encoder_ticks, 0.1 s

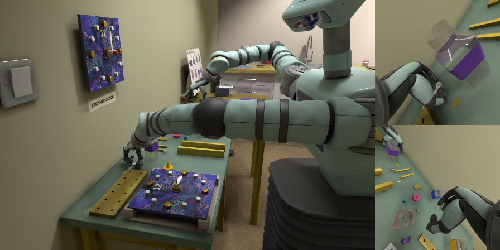R joints 106 112 -94 125 -116 61 -154, 469 -383 143, 0 0 -100, 100 0 0, 16, tips 13 19 90, 14 60 91, 5 36 62. L joints 103 15 -101 48 98 -44 49, 670 -69 -8, 0 0 -100, -90 45 0, 9, tips 14 -24 91, 15 -55 92, 5 -37 62. Torso joints 187. Base. Camera 393 710 430, 10 -94 -34, -99 -10 -1
3258,3323,976,3466,726,2742,295,16,13,19,90,14,60,91,5,36,62,3222,2221,900,2592,3167,1547,2606,9,14,-24,91,15,-55,92,5,-37,62,187,0,0,2048

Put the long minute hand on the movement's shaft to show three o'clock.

3258,3322,976,3465,726,2742,295,16,13,19,90,14,60,91,5,37,62,3217,2218,900,2585,3164,1551,2602,9,14,-23,90,14,-55,92,5,-37,62,187,0,0,2048
